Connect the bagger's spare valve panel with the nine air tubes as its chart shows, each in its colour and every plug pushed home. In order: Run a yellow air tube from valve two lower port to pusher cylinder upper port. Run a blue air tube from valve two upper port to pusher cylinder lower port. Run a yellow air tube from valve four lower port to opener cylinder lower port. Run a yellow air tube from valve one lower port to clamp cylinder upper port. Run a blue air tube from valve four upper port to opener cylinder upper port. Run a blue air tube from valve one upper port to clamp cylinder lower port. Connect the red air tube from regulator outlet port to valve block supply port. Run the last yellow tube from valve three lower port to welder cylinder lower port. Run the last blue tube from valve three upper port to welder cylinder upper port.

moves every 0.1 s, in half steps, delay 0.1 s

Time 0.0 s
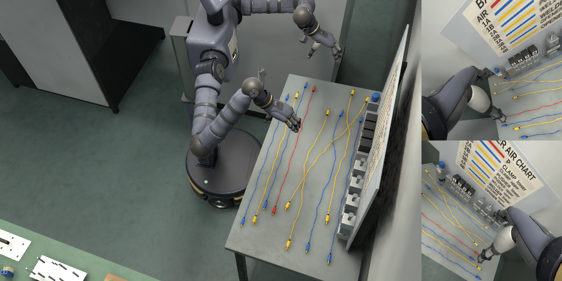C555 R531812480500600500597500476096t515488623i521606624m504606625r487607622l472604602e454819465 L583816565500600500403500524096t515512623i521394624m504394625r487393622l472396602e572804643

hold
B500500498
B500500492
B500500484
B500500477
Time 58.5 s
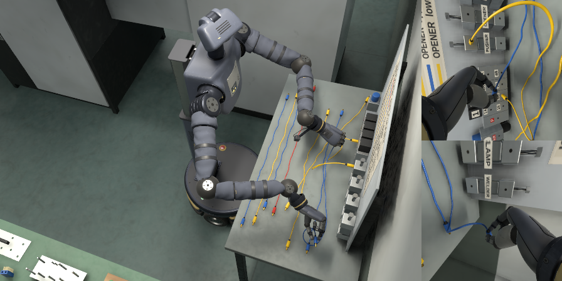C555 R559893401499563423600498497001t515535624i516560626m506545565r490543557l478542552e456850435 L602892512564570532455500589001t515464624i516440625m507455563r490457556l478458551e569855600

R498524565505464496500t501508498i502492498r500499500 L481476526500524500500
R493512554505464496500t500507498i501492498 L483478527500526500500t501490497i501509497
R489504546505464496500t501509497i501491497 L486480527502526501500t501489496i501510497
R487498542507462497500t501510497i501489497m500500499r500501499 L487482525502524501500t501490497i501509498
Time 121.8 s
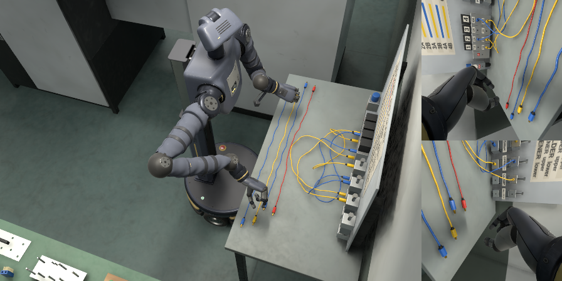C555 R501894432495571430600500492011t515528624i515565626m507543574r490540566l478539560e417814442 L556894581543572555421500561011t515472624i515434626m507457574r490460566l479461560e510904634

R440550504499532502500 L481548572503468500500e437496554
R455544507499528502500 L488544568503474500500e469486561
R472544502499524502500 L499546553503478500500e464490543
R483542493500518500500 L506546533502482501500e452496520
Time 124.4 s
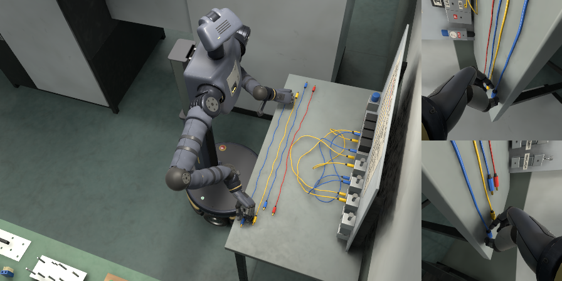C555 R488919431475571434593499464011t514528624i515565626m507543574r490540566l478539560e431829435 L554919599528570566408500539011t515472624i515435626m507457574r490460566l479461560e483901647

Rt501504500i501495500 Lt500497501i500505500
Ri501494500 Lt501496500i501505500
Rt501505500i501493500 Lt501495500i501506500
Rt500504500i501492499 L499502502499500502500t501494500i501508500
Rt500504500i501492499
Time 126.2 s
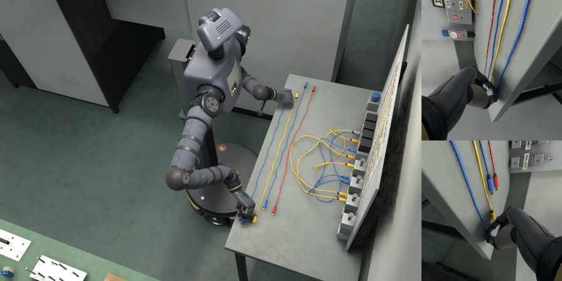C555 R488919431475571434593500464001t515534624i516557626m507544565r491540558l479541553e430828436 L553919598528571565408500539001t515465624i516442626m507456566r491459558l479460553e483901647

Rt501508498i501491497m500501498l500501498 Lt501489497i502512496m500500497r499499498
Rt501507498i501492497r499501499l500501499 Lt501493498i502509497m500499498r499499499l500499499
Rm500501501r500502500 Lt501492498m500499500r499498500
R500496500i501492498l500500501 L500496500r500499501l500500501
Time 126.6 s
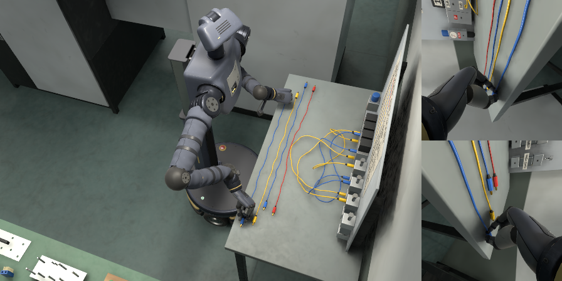C555 R488918431475571434593500464002t515534624i516558626m507545563r490541557l478542551e430828436 L553919598528571565408500539002t515466625i516442626m507456563r490458557l478459551e483901647

R502474501500498500500r500501501 L500476500
R504452501500494500500 L501454498500504500500
R512442501501482498500 L507440487500514500500i501508498m500500501
R518442503502472497500 L513438475500524500500
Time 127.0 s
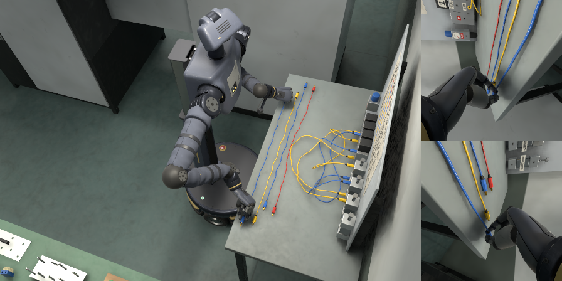C555 R489911431478571433595500468002t515534624i516558626m507545564r490543557l478542552e425822438 L554912598529571564409500542003t515466625i516442626m507455564r490458558l478459552e486902645

R525448503501466496500t501509498 L523450460501532498500e546508486
R533458502501464496500t502510497i502490496 L533464447501534498500e555506485
R539468501502464494500t501512497i502488496m500500499r500500499l500500499 L538470443500534500500e557504482
R543476499502464494500t501513496i502487495 L541470446500536500500t501491497i501510497e556502483
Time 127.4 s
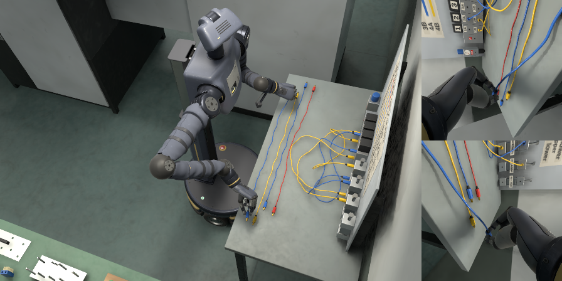C555 R496901431497572430600497493002t515534625i516558626m507545564r490543558l478542552e417812442 L560901588544570556422500562002t516466625i516442627m507455565r490458558l478459552e497903641

R547484496503462495500t501514495i502486495 L542470451500536500500t501489496i501511496m500500499e557500489
R551488497503462495500t502515495i503484494m500500499r500501499 L541468456498536499500t501488496i501512496r500500499l500500499
R554492497502464494500 L538468461498536499500t502486495i502514495m500500498l500499499
R557496496502464494500 L534468466500536500500t502485495i503515495
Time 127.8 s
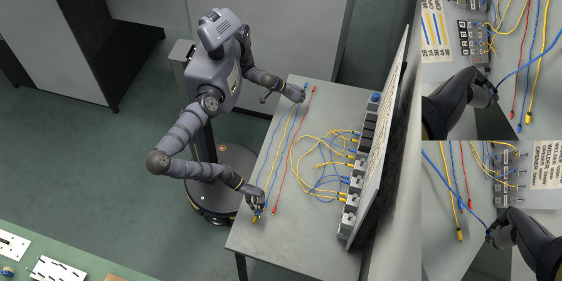C555 R508897431519573434597493521002t515534624i516557626m507545563r490543556l478542551e416811443 L570895577558570542442500581002t516466624i516442626m507455564r490458557l478459552e510903639

R560496496503464495500 L532466469500536500500t502483494i503516494r500499499
R562498495503464495500 L528466471498536499500t501484495
R566500493502464494500 L524466473497534500500
R568500494502464494500 L520470475500532500500t501485495
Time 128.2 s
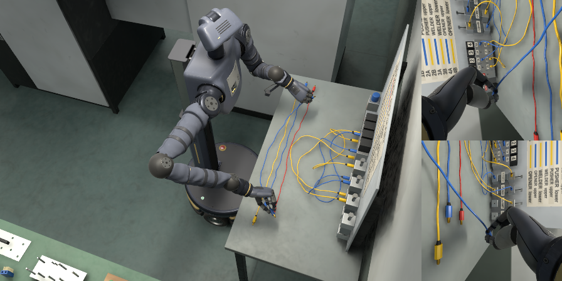C555 R522897431539573444588489547002t515534624i516557626m507545563r490543556l478542551e420817440 L577887569568569525466500594002t516465624i516442626m507455563r490457556l478458551e522899641

R551500494502474497500 L518482478500526500500
R532500496501484498500 L517492483500516500500
R523500499501490498500t502513496i502487495 L515496486498510499500t501487496i501513496l501500499
R522498496500490497500t501509497i501491497 L515496486497510500500t501491497i501509497
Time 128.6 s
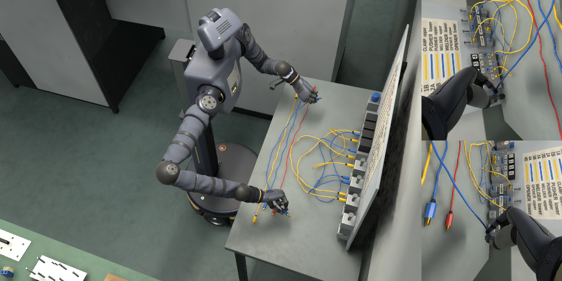C555 R532897430550572452578487562002t516534624i516557626m507545563r490543556l478542551e424823438 L581884564571569513482500598002t516466624i516443626m507455563r490457556l478458551e528896641

R522500496500490497500t501507498i501493498l501500500 L516498484499510502500t501492498i501508498l501500500
R524500497501490498500m500500501r500499501l501500501 L516498484500510500500m499500501r500501501l500501501
R527500497501488498500e516520494 L519498484500510500500e507498500
R532502496502486497500i501492497m500499502 L524500480500514500500m500500502l500501501e520490497
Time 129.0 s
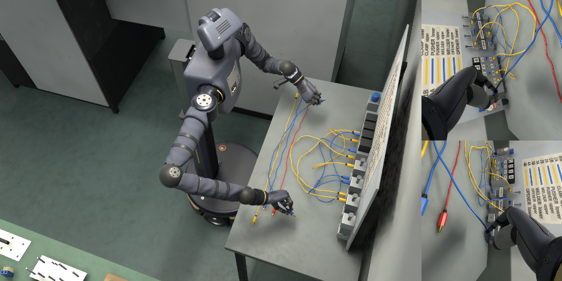C555 R538898429554572456573486567002t516534624i516558626m507545563r490543557l478542552e426827437 L585883560571570507489500599002t516466625i516442627m506455563r490457557l478459551e531895641

R541500495501482496500 L526498474500516500500
R550500489501480496500 L529500474500516500500
R551500487500480497500e568476480 L533500472500516500500e514494498
R561504490501478496500 L544500463498522499500e535482488
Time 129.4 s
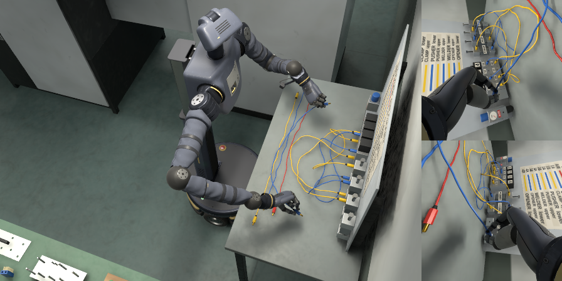C555 R546898428560571464564484576002t516534624i516558626m507544565r490542557l478542552e438824433 L591883555572569499501500600002t516466625i516442627m507455565r490458557l478459552e536892639

R580510491503470495500 L557502447498530499500e553472484
R595516494509468491500e620520490 L569510441500532500500t500490497i501510497e555468475
R596526503515472489500 L575518443500532500500t500489496i502511496m500500499e546468469
R578536514521482488500r500500501 L568528453500526500500t500487496i502513496r500499499l500499500
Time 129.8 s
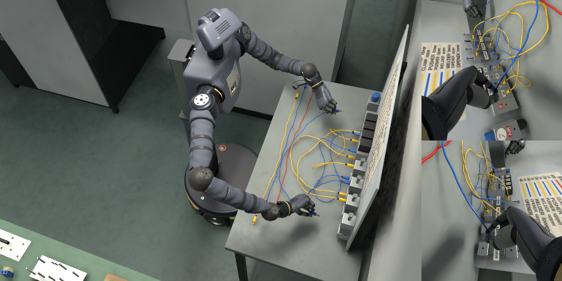C555 R564901427570569482545478586002t516534624i516558626m507544565r490542557l478542552e463828432 L604885543570569484522500597002t516466625i516442627m507455565r490458557l478459552e548886634

R559532520522490486500 L556532466498518499500t501486495i503514495m500500498l500499499
R542530520521494488500t501509498i501491498 L543534477498512499500t501485495i503515494
R534524517517496490500t501508498i501492498 L536534484498508499500t501484495i503516494
R528520513513498492500 L528530488t501487496i501513495
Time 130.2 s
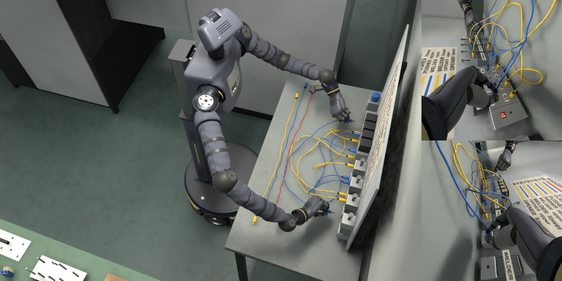C555 R578908432576565499535460585002t516534624i516558626m507544565r490542558l478542552e478839436 L616892535568569475534500594002t516465624i517442626m507455563r490457556l478458551e552883629

R520516510511498495500 L521524491500504500500t500492498i500509498
R511510505t500507498i501490497 L511514495i500508498m500500501
R503504502501500498500 L503504500r500500501l501500501
Lm500500502l501501501
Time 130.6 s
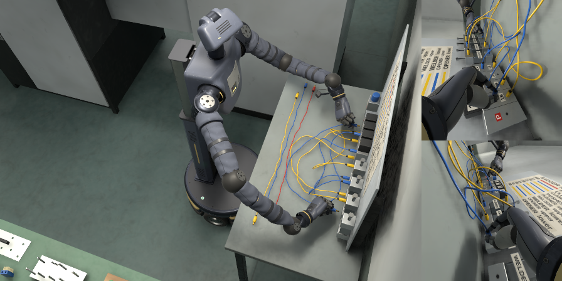C555 R582911434578562504532453582002t516534625i516558626m507544565r490542558l478542552e483844438 L621896534567569474537500593002t516466625i516442627m507455563r490457556l478458551e553882628

hold
hold
hold
hold
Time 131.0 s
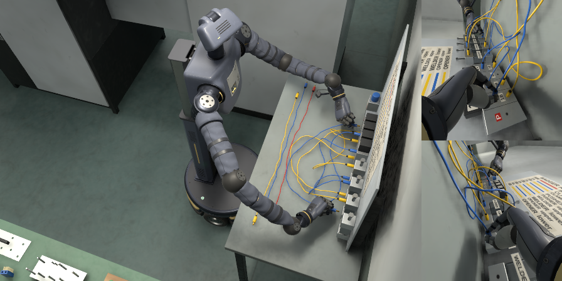C555 R582911434579562504532453582002t515533625i516557626m507544565r490542558l478542552e483844438 L620896534567569474537500593002t516466625i516442627m507455565r490457557l479459552e553882628

hold
L500500503
hold
hold
R503498500502500501500 L504498498500502503500
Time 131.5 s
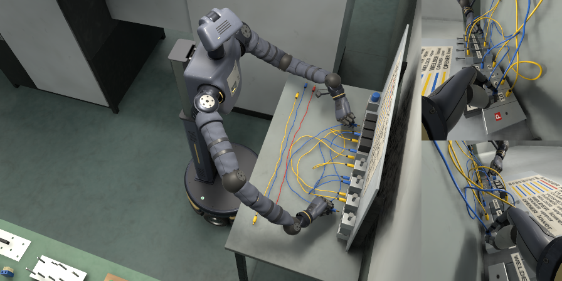C555 R582911434579562504532453582002t515533625i516557626m507544565r490542558l478542552e483844438 L621896534567569474537500593002t516466625i516442627m507455565r490457557l479459552e553882628

R507496497 L507496497502504504500
R508496499 L507496497504504505500
R507498497500500503500 L507496497503504507500
R508498496 L510498497
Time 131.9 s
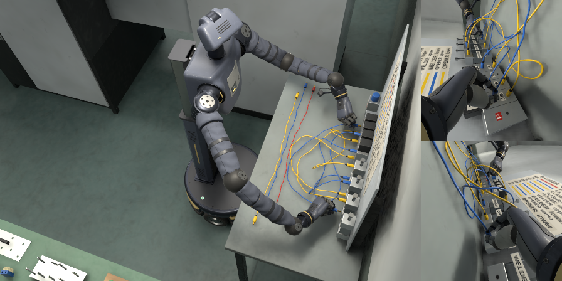C555 R583910434578563505533453582002t515533625i516557626m507544565r490542558l478542552e484844439 L622896533564572473539500592002t516466625i516442627m507455565r490457557l479459552e555880626

R510498497 L510498497
R511500498 L510500497
R511500495 L510500497
R508500496 L511500498
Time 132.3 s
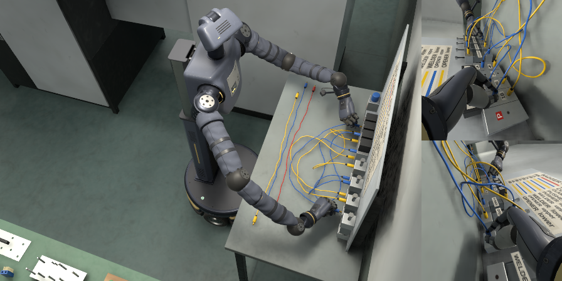C555 R585910433577563505533453582002t516533625i516557626m507544565r490542558l478542552e487845440 L624896533563573473540500592002t516466625i516442627m507455565r490457557l479459552e556879625

R508502496t500510497i502490496r500500499 L511500498t501490497i502510497
R510502497t500511497i502488496m500501499 Lt501489496i502512496m500500499
Rt500513496i502487495r500501498l500500499 L507502500t500487496i502513495r499500499l500499499
Rt500514496i502486495m500501498 Lt500486496i502514495m500500498
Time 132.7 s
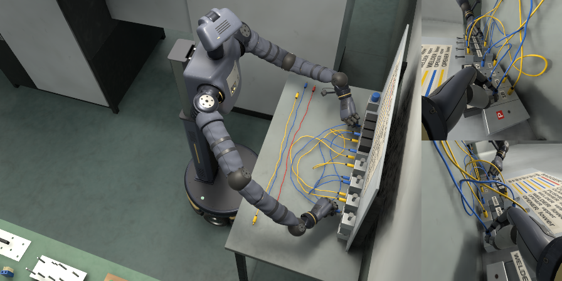C555 R586910433577563505533453582002t516533625i516557626m507545564r490543557l478542552e488845441 L625896532563573473540500592002t516465624i516442626m507455564r490457557l478459552e556878624

Rt500516495i502485494 Lt501485495i503515494
Ri503484494 Lt501484494i503516494
hold
Rt501520493i504481492 Lt501482494i503519493
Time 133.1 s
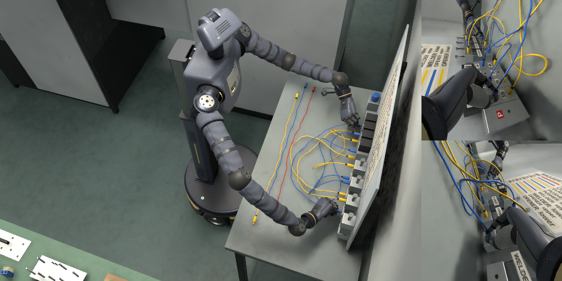C555 R586910433577563505533453582002t516534625i516557626m507545563r490543556l478542551e488845441 L625895533563572473540500592001t516465624i517442626m507455563r490457557l478458551e557878624

Rt502528488i505473487 L506502499t502474489i504527488
Rt502529488i503471486 L508502499t502472488i504529486
R504500501t503529488 L512502497t502474489i503527487
R508500499t505528488i504471485 L515502496t502472488i504529486
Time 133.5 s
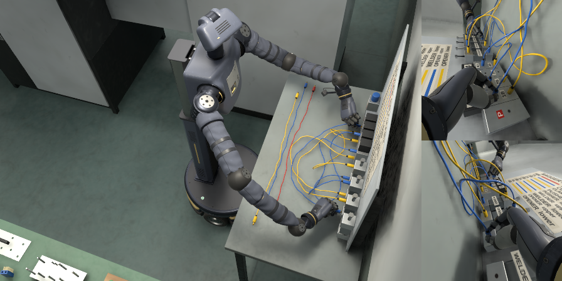C555 R586910433577563505533453582001t514535624i517556626m507545563r490543556l478542551e488845441 L625896532563573473540500592000t516464624i516442626m507455563r490457557l478458551e557878623

R513502495 L521502495r500500499
R517504493 L525504496t502472487
R520504492
R523502492
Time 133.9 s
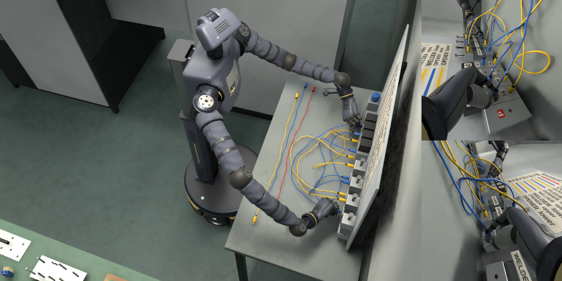C555 R587910432577563505533453582001t517534625i517555626m507545563r490543556l478542551e490847442 L627895532563573472540500592000t517464624i516442626m507455563r490457556l478458551e558877622

R520504492i505473486
R516504494 L517504500
hold
hold
R510502497t500521492i503481492 L509502501t500481492i503522491
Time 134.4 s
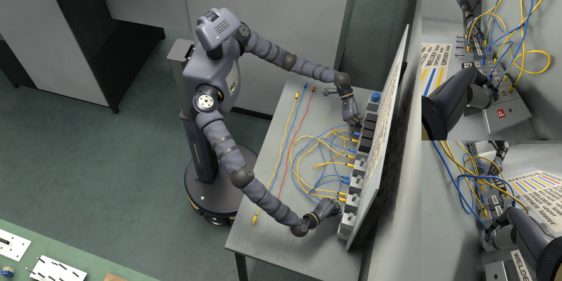C555 R588910432577563505533453582001t518534625i516555625m507545563r490543556l478542551e492847443 L627895532563573472540500592000t517464624i516442626m507455563r490457556l478458551e558877622

R503500500t500506498i501494498 L502500501t500494498i501507498
R500500500t500499500i499501500 L500502503t500501500i498499500
Rt500498500i498502500 L498504503t500502500i495498499
R498500499t500497500i499503500 L497500500t501503500i498498499
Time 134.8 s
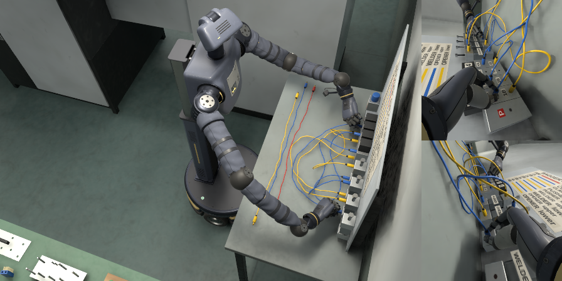C555 R588910432577563505533453582004t518532625i517557626m507545563r490543556l478542551e490846442 L627895532563572473540500592002t516465624i517440627m507455563r490457556l478458551e557877623

R496496499t499496500i499505500m500500501 L496496499t501505500i499496499m500500501r500500501
R483486493492500504500t499495499i499508499m500501503r500500503l500499504 L484482506500496500500t499507500i498494499m500500502r500502503l500500503
R470476486484502506500t498498500i499506500m499499506r500498506l500499503 L470466515500492500500t498504500i498495499m500501507r500502506l500501504
R455464480479506509500t498500500m500496506r500499504l501498506 L455452525500488500500i499498500m500501504r500501504l501503504
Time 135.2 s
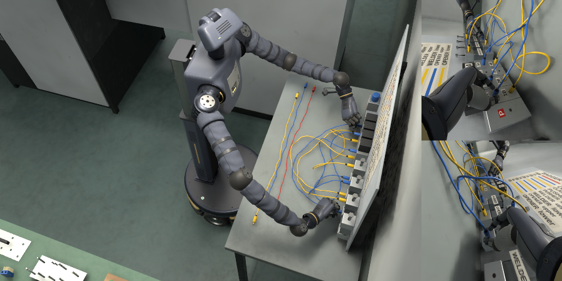C555 R586908430576565502534457584012t517527624i516563625m507546565r490543558l478541553e485841438 L625893533564573474537500593011t517471624i515435626m507455564r490459558l478458553e557878626

R443460479474510513500m499498506r500498505 L446448535500484500500i500501500m499501507l501502505
R440460481475516514500m500500505r500498504l500500503 L446456548500476500500m499500505r500500502l500500503
R444464489480522515500l500500502 L453470560501468498500m499500505l500500503e470524538
R451472500486528512500m500500502r500500502 L460484563501464498500m500500502r500500502
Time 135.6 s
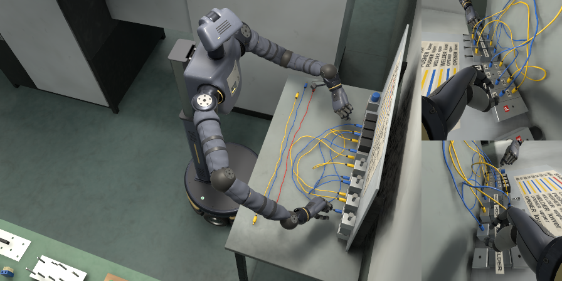C555 R573900425569570482546477586012t515528625i515566626m506543572r490540564l478540558e466827432 L613883542567572484523500597011t516471624i515434625m506457572r490459562l478460558e552882634

R460480508491532509500m500500501 L466494562500464500500m500500502r500500502
R465486514495534507500m500500501l500500501 L470498562500466500500r500500502l501500501
R470488515497534505500 L471502561502466501500r500500502
R471490516498536503500 L473504562502464501500
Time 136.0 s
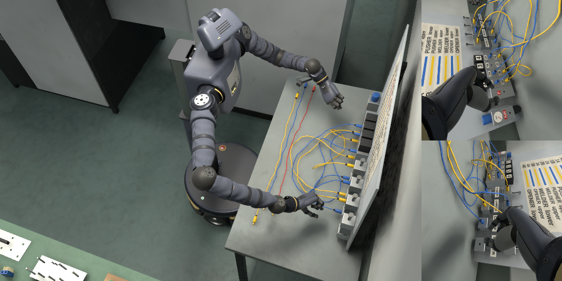C555 R564896426558572462567485573011t515528625i515565626m506543574r490540566l478539559e453822431 L606881557570572502496500600011t516471624i515434625m506457574r490459565l479461559e544886641

R471490516499536504500 L474506560501464498500
R470490515499536504500e470506504 L477508557501464498500e481508509
R470492515497536505500e473514503 L478510555502466501500e467518508
R467496516498536506500 L479514557502466501500
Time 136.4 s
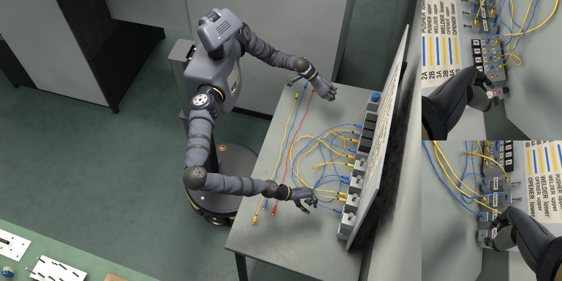C555 R557894429543573447585488551011t515528625i515565626m507543574r490540566l478539560e446824432 L600882570567572521470500595011t516471624i515434625m506457574r490459565l479461560e537890645

R464492516498536506500 L478516555503464500500
R463492518497534505500 L479516554503464500500
R462494519497534505500 L482516553501466498500
R457496519497536505500 L482518553501466498500
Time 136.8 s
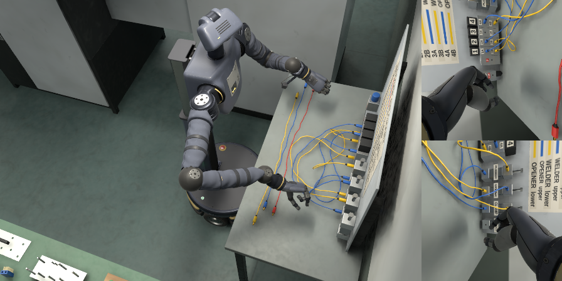C555 R548892433524573436596492527011t515528625i515565626m507543574r490540566l478539560e444825432 L594886583559571538446500584011t516471624i515434625m506457574r490459565l479461560e529893647

R453498521497536505500 L482522553502466501500
R449502523498536506500 L484524553502464501500
R448506524498536506500 L488530551501464498500
R449518523497536505500 L491538547501466498500
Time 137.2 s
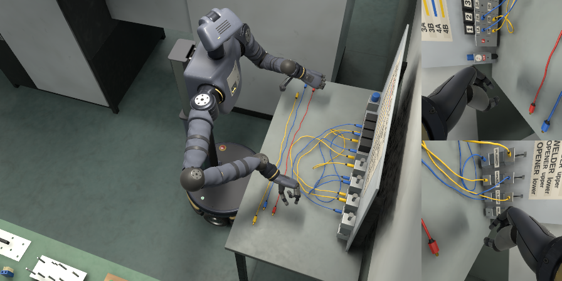C555 R536892437503573432600496500011t515528625i515565626m507543574r490540566l478539560e447825432 L590890596547571553425500566011t516471624i515434625m506457574r490459565l479461560e522896649

R456532520497534505500 L495544545502470501500
R466544517498530506500e561508497 L499550539502472501500
R476552513499528504500e562518500 L504554532501474498500
R484552508498524503500e552532503 L505552523501480498500
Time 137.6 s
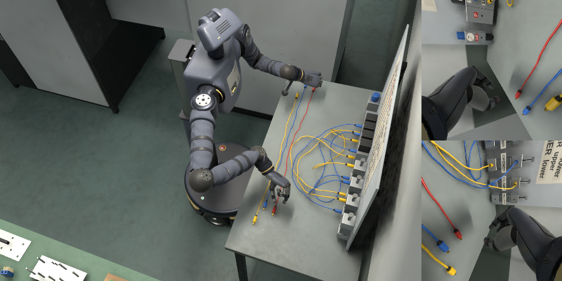C555 R526899441485572432597498476011t515528625i515565626m507543574r490540566l478539560e458828431 L589901606533571562412500548011t516471624i515434625m506457574r490459565l479461560e515898650

R488550506498518503500 L506544516500486500500
R492540504499512502500 L505534513500490500500
R495530504500508503500 L503526510500492500500
L502514504
